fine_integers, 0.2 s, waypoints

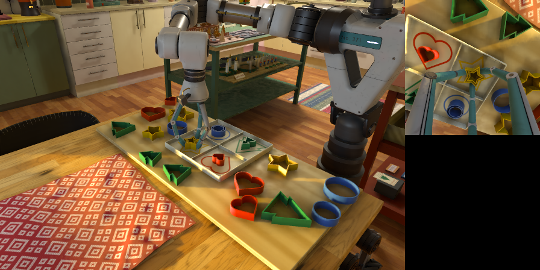R 509 -236 33, 3 1 -100, 5 -100 0, 35, tips 0 -23 199, 24 13 200, -19 10 199. Base. Camera 946 400 503, -52 -70 -50, -80 59 1
50860,-23616,3282,-31351,-779,-478,3532,0,-2327,19886,2355,1297,20013,-1943,1039,19950,0,0,0

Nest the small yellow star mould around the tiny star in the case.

50877,-23622,3178,-31358,-779,-481,3792,0,-2521,19933,2374,1307,19963,-2084,1143,19886,1,1,0
